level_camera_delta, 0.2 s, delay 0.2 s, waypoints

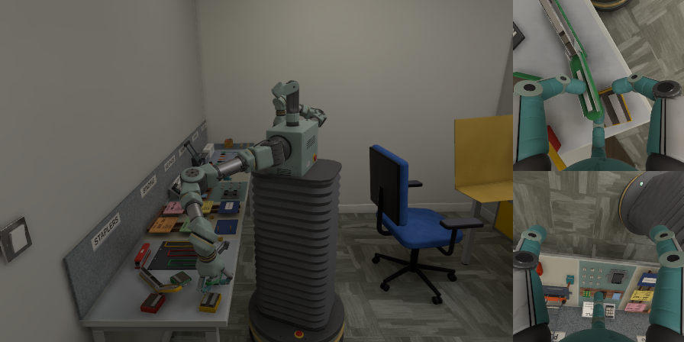R 138 486 2004, 0 100 0, -42 0 -91, 142, tips 0 -82 147, 71 41 147, -71 41 147. L -173 746 957, 4 95 30, 99 0 -12, 39, tips 0 28 133, 23 -14 133, -24 -14 132. Base. Camera 799, -1 33 94, 100 3 0

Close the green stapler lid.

R501500499 L497495499499500500489t500495498i495503498m505503498 B500500500
